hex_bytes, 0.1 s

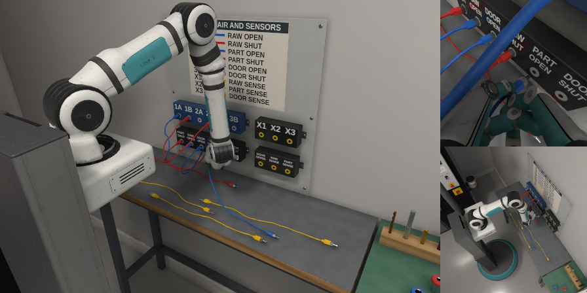R -38 645 1147, -11 56 82, 75 59 -30, 14, tips 0 -8 146, -14 4 120, 15 22 108, -7 8 148, 20 7 92. Base. Camera 1646, -2 46 89, 100 4 0

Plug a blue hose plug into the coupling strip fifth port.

80A80480A81E85A7DAFF2800800800800800800800800800800800800800800800800800800
